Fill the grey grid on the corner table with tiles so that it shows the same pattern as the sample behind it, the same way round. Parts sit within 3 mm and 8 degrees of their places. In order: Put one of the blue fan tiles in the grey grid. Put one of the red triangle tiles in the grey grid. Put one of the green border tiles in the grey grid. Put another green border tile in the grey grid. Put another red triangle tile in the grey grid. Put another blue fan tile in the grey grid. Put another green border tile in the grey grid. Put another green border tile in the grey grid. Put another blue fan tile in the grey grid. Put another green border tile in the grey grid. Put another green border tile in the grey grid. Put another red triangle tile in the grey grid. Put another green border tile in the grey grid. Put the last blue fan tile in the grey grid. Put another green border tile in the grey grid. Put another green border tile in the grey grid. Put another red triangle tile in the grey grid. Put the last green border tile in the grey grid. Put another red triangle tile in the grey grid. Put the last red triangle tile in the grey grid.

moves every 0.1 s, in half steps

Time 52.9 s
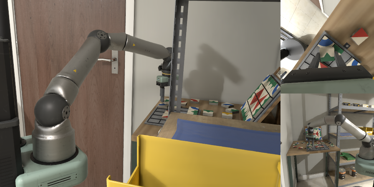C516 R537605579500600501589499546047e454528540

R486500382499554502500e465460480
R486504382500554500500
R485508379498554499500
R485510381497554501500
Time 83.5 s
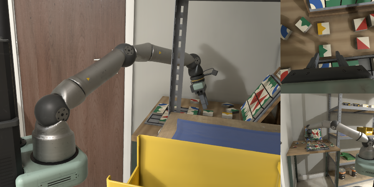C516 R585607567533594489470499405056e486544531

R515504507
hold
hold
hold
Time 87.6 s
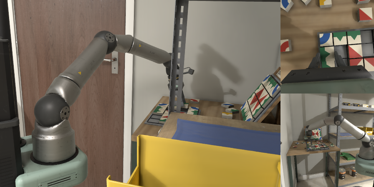C516 R558609577533594491473500404047e463530538

R500526500
R500518500
R500510500
R500504500500500500515
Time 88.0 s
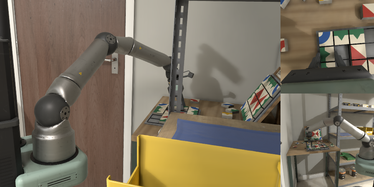C516 R558613578533594491473500404047e463531539

R500502500500500500509
hold
hold
R500496500
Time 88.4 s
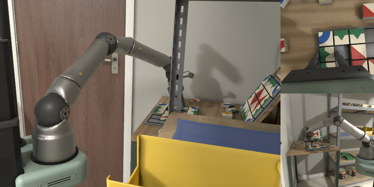C516 R558613578533594491473500404056e463532539

R500478500
R504462501500498500503
R525468508504492495500
R551482517506482487500
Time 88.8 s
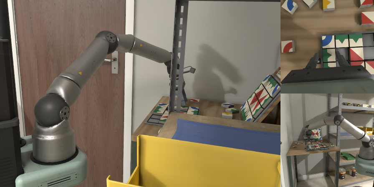C516 R560607578535593493475502403059e464530537

R584488528509470478500e530514493
R606484537513460468500
R617486541512458464500
R617488541509460461500
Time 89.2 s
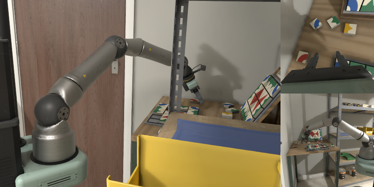C516 R581604586553584512504511401059e474534535

R618496543507462458500
R618502543506464456500
R617512541502466454500e580582474
R612514543502468454500e583604464
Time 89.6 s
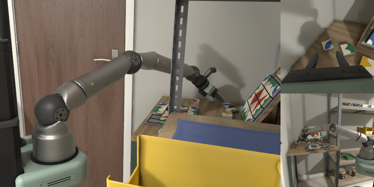C516 R610605596572561533537506407059e490549530

R591512532502476461500e572606473
R563508521501484471500e547594478
R532502513501492484500
hold
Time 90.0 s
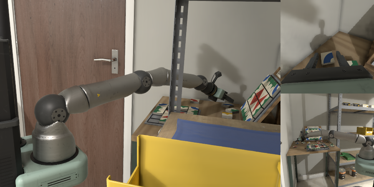C516 R622607600578547541546499411059e501569526

hold
hold
R500518500
R499532502
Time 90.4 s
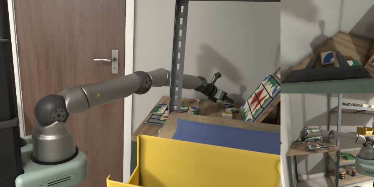C516 R622608600578547541546500411059e501569526

R499532502
R500520500
R501510498
R500506500500500500478
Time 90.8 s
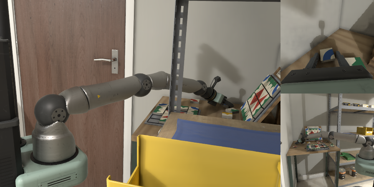C516 R622613601578547541546500411057e502572526

hold
R500502500
hold
R500498500
R500476500
R496454499
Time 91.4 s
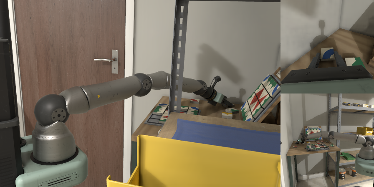C516 R621613601578547541546500411047e501571526

R481458487500504500500
R461478479500508500500
R441488468500512500500
R425492454499516502500
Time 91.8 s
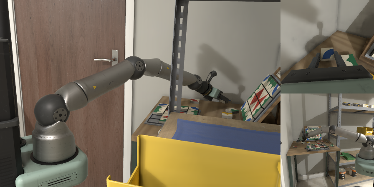C516 R613605596580547537542500409047e491552531

R415492445499518502500
R406492440500522500500
R399492435498524499500
R395490436498524499500
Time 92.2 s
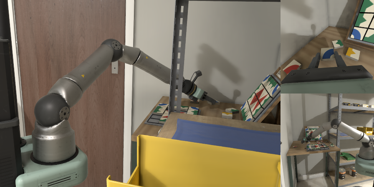C516 R593604583585547525528500404047e466537542

R395492434500524500500
R395498436500524500500
R395498436498524499500
R395500436498524499500
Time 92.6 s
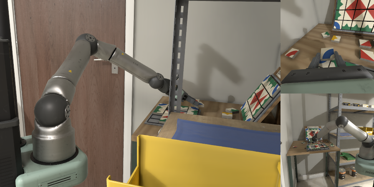C516 R569603568588547510511500401047e438534549

R395502436498524499500
R395504436498524499500
R394504438500524500500
R395506436500524500500
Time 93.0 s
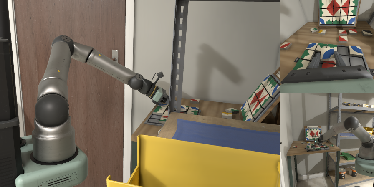C516 R546603553588547495494500400047e412537550

R395508436498522499500
R392510437498522499500e385546483
R399508441498522499500
R424508456498518499500
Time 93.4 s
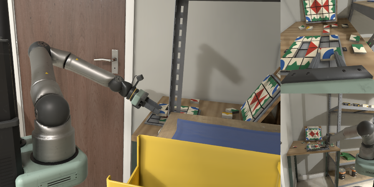C516 R523605539586547481478500402047e388545546

R451508471500512500500
R478506489500506500500
R494502498
hold
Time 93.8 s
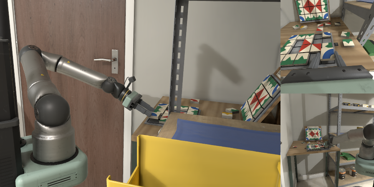C516 R517606535585547476472500404047e382548544

hold
R502512501500498500500
R502526501500496500500
R500526500
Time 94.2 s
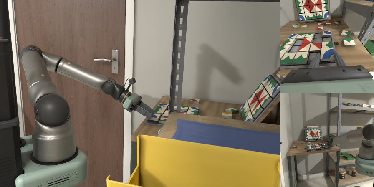C516 R517609535585547477474500404047e382549544

R498518499
R500510500
R500504500500500500514
R500504500499500502511
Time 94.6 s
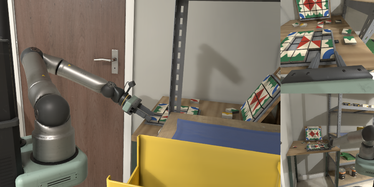C516 R517611535585547477474500403047e382550545

hold
hold
R499496502
R500478500
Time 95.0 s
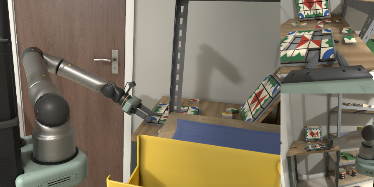C516 R517612535585547477474500403058e383550545

R503462497502500501500
R515468480509504511500
R530484461517508525500
R544490445524512535500e623352452
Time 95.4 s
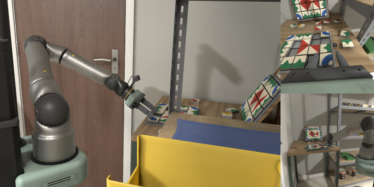C516 R519606532581554478472503404058e392533540

R549492436526514542500e646352428
R550494432525516544500e652372411
R549498434524518542500
R546502437522520541500
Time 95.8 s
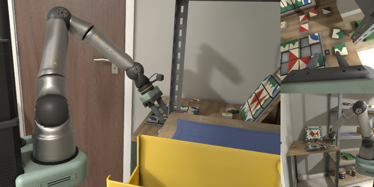C516 R531605516554582483457510410058e424506523

R545504439520520540500
R545508441518518540500
R544514443517518537500e608508473
R541516446513518536500
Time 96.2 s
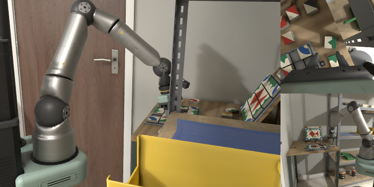C516 R541606503525596490441507419058e450502512

R535514452510516533500
R525510464509514524500
R512506483
hold
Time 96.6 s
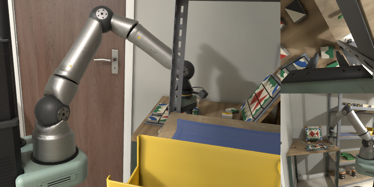C516 R546609496506600495433500425058e464506511

hold
hold
R500512500
R500524500
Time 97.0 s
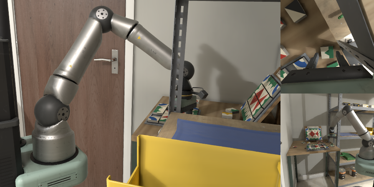C516 R546610496507600495434500425058e464507511

R500524500
R500516500
R500510500
R500504500500500500479
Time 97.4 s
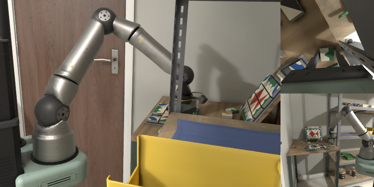C516 R546614496507600494434500425058e466508511

hold
hold
hold
R500496500
R500474500
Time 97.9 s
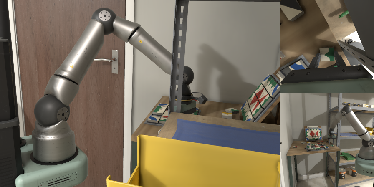C516 R546614496507600494434500425047e466508511

R499452504500504500500e479488499
R488456523500516500500
R476474553499532502500
R462484582499552502500
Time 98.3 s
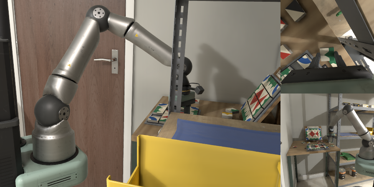C516 R544605502506600494424500435047e460506514

R450488606500566500500e442520561
R443492616500572500500e439528570
R445498617499574502500e444534566
R445508615499574502500e450540563
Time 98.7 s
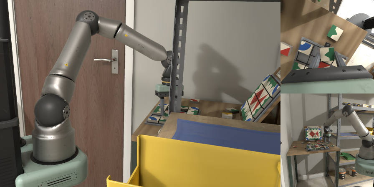C516 R532603526502600491402500483047e447512527

R447514611500570500500e453544558
R458514587500556500500e465536543
R472514558502538501500e480526529
R486508529502520501500e491512514
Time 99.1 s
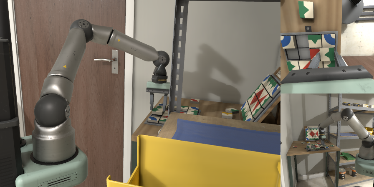C516 R523606544498600491402500522047e439520538

hold
R500500500
hold
R500502500
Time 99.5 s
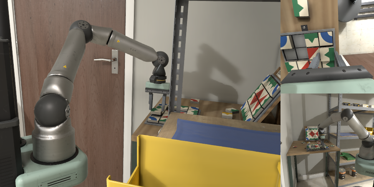C516 R522607547498600492404500528047e438520538

R502512501
R502522501
R500522500
R500516500
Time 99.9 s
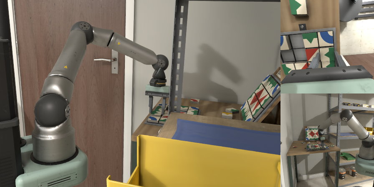C516 R522611547498600491404500527047e439521539

R500508500
R500504500500498500514
R500502500500498500509
R500500500500500500500
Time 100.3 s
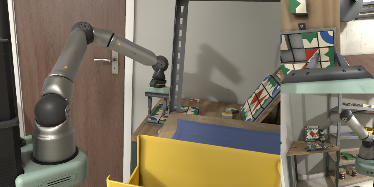C516 R522612547498600491404500527056e440522539

hold
R500498500
R500484500
R501472496
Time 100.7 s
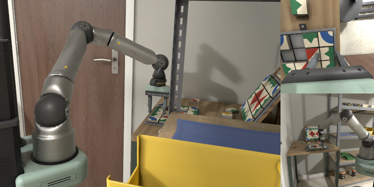C516 R522609547498600492404500527056e439521539

R503474472502502501500e498484487
R509484442503504499500e502478480
R514488406505504497500e511468466
R518492382507504498500e523462455
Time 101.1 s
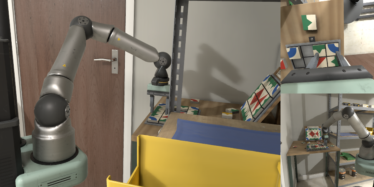C516 R524606531499600495404500529056e440516534

R520502370507506498500e534466454
R519512373507506498500e540474456
R514516399505506497500e539482466
R509514434503504499500e528490478
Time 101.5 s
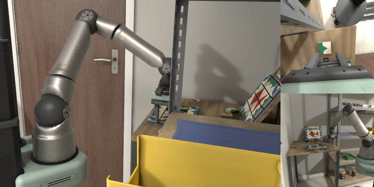C516 R528608507500600500406500533056e448509524

R504508468e516496490
Re505500497
R500500500
hold
R500502500
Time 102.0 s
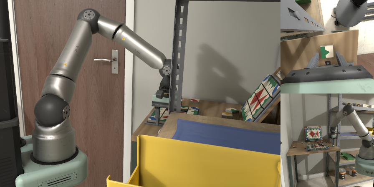C516 R529609504500600500406500534056e450509523

R500516500
R502528501
R502528501
R500520500
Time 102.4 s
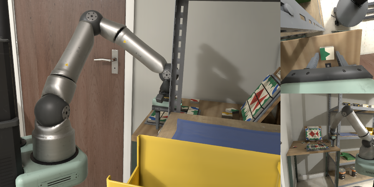C516 R529614504500600500406500534056e452510524

R500512500
R499506502500500500481
hold
R500500500
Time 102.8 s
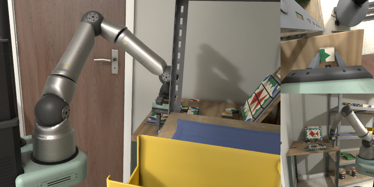C516 R529615504500600500406500534047e453511524

hold
R500496500
R500474500e486494498
R503452503e481488494
R520456521500498500500e494498500
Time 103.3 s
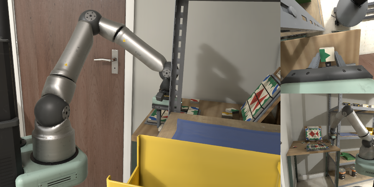C516 R529610504500600500406500534047e451509523

R542472544e515516513
R568482569500496500500e535536526
R586488590500494500500e552550534
R594500598500494500500e565562534
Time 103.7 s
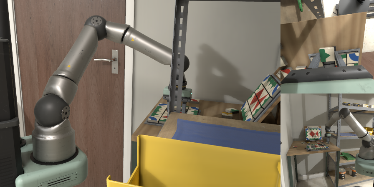C516 R540605516500600499405500531047e458517529

R591510595503496499500e569566527
R572516574503496499500e558556517
R549516550e541540509
R525510525
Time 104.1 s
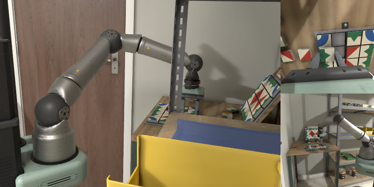C516 R559608535499600499404500528047e470529533

hold
hold
hold
R500514500
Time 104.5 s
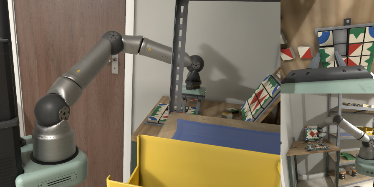C516 R559608536500600500404500528047e471530533

R500526500
R500526500
R500518500
R500510500
